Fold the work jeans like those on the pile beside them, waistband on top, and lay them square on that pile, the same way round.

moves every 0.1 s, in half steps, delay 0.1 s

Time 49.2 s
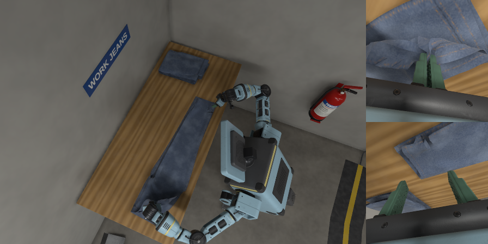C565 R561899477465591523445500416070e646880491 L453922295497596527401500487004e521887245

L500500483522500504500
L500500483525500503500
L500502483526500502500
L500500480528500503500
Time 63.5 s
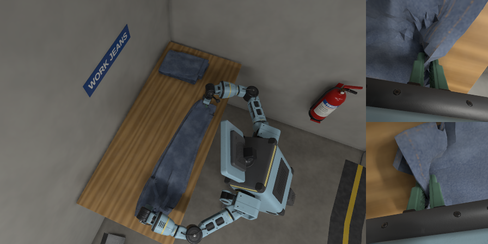C565 R549934489497600492462492408009e627887491 L444931283497599510461508408010e516890252

R532494486507500497500 L532496486493500503500
R535496486507500497500 L535496483493500503500
R536496484506500495500 L533496482493500503500
R535498486505500496500 L532496483494500501500
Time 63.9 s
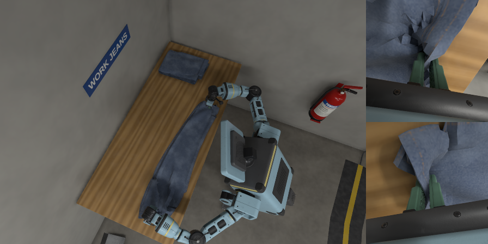C565 R555932486499600497461497408009e633887491 L450930281495600505461503408010e521890245

R534498487504500498500 L531498485494500501500
R532500486 L529498487
R529500487 L529500487
R528500488 L529500487
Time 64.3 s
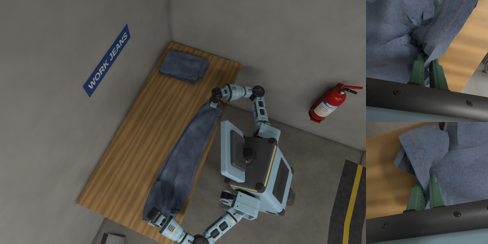C565 R563932483500600500461500408009e639887492 L457930278494600502461499408010e525890239

R528500488 L527500487
R528500488 L525498489
R525500489 L524498488
R524500490 L524500488
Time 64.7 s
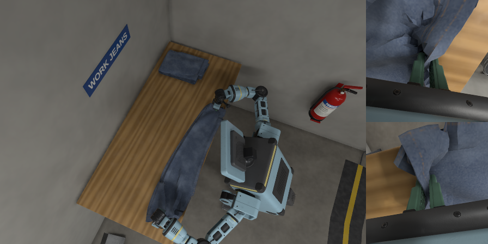C565 R569932481500600500461500408009e644888491 L463930275494600502461499408010e530891234

R523500492 L520500490
R520500492 L517500490
R516498495 L516498492
R510498497 L510498493
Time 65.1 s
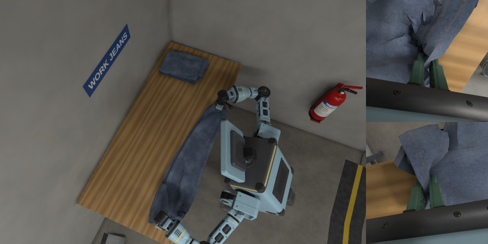C565 R573932479500600500461500408009e649888491 L467930273494600502461499408010e533891230

hold
hold
L500500500500500500500
hold
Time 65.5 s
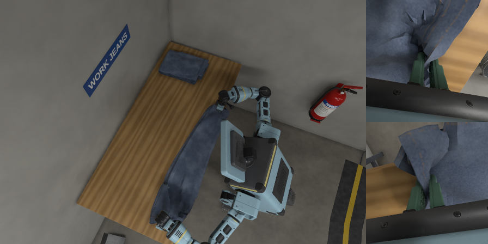C565 R574932479500600500461500408009e650888491 L468930273494600502461499408010e534890229

hold
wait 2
R508500499 L505498496
R514500498 L509498494
R515498496 L513496492
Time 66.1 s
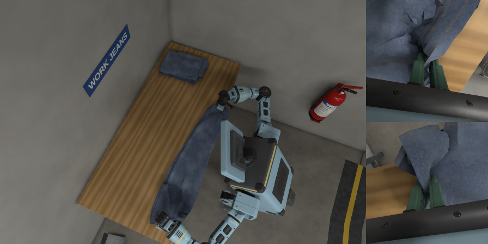C565 R575932478500600500461500408009e650888491 L469930272494600502461500408010e535890229

R515498496 L513496492500500500500
R514496495 L512498494
R514496495 L512498494
R511494495 L509498494
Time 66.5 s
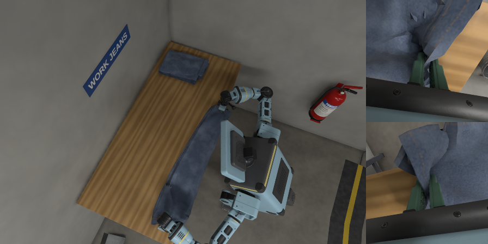C565 R578932477500600500461500408009e653888490 L472929271494600502461500408010e537890227

R507494497 L507498497
R502488497504498498500 L503502500500500500500
R498482496 L502504501
R494470491504500498500 L500506503
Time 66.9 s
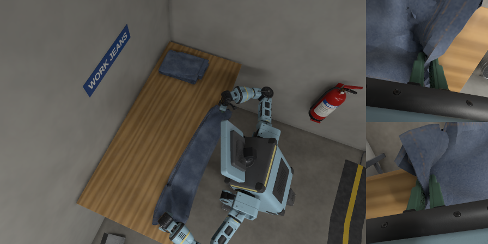C565 R579930477501600501462501408009e654888490 L473930271494600503461500408010e538890226

R492462487504500498500 L501508506
R488454482507500497500e470482503 L500512507e497502500
R485448479507500497500 L498512506e501496498
R485446477505500496500 L499508504
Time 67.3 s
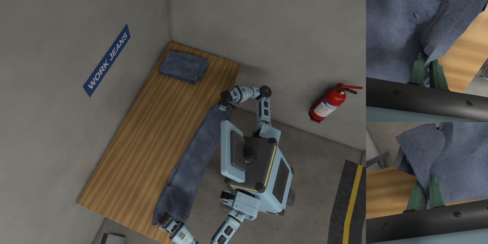C565 R577921473502600505462505408009e649886491 L473932272494600503461500408010e538891226

R484450474504500498500 L500504503
R483450473504500498500
R482450470505500496500
R480450466507500497500
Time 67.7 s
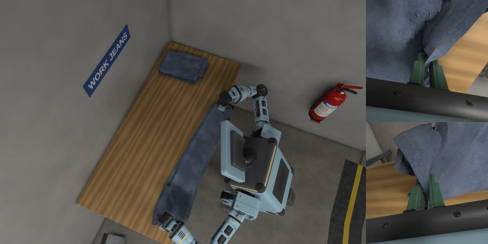C565 R574910468504600508462509408009e641881491 L473933272494600503461500408010e538890227

R478450462507500497500e450464494
R478452459505500496500e455452490
R476456458505500496500e456448486 L500500500
R476464458506500499500e457454484
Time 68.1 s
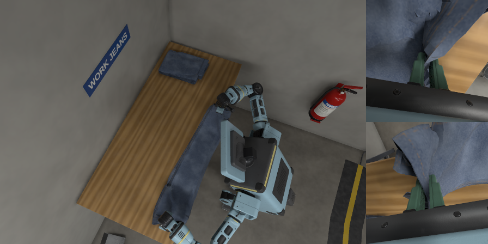C565 R569900459506599512462514409009e630874490 L473933272494600503461500408010e538890227

R476470458506500499500e458458482
R476474458507500497500e457462481
R476476458505500496500e456464478
R476478458504500498500e456466476
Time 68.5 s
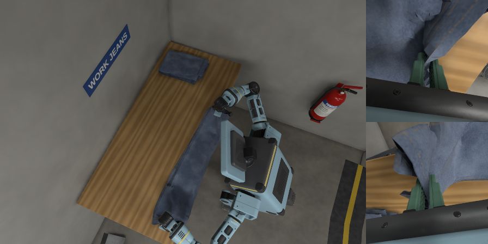C565 R565894450507598517462519409009e620864485 L473933272494600502461500408010e538890227

R478482459506500499500e459468475
R480486459507500497500
R480486459
R479488460504500498500
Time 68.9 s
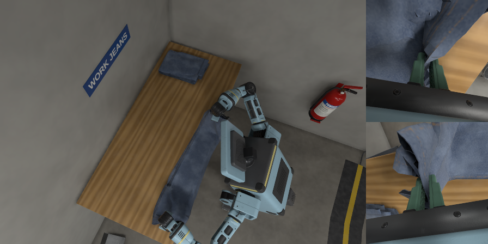C565 R560890441509597521462523410009e611857480 L473933272494600503461500408010e538890227

R481490462504498498500
R481492464504500498500e469480475
R485494469504500498500e476478475
R491496481503500500500e485490487
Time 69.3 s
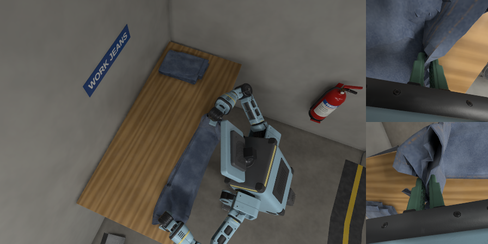C565 R556888433511597523463526411009e603853474 L473933272494600503461500408010e538890227

R497498493e495498496
hold
hold
hold
